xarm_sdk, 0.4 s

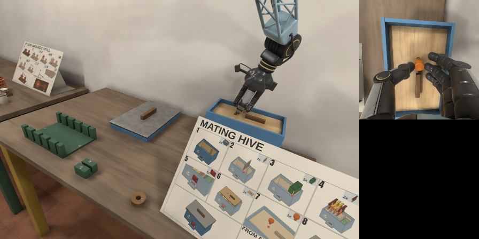R 588 -682 200, 16 19 -97, 91 -40 7, 22, tips 0 -23 175, 30 29 178, 0 23 180, -30 29 178. Base. Camera -165 -458 514, 87 3 -49, 10 -99 11
arm.set_servo_cartesian([587.8, -682.4, 199.5, 175.8, -14.0, 67.1])
arm.set_gripper_position(123)
arm.move_thumb(0.0, -22.6, 175.5)
arm.move_index(30.3, 29.2, 178.1)
arm.move_middle(0.0, 22.6, 179.6)
arm.move_ring(-30.3, 29.5, 178.3)
base.move(0.0, 0.0, 0.0)

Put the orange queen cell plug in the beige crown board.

arm.set_servo_cartesian([591.3, -673.0, 198.4, 175.6, -1.8, 67.0])
arm.set_gripper_position(41)
arm.move_thumb(0.0, -12.7, 171.9)
arm.move_index(30.3, 29.9, 178.0)
arm.move_middle(0.0, 6.3, 173.8)
arm.move_ring(-30.3, 29.9, 178.2)
base.move(0.1, 0.0, 0.0)
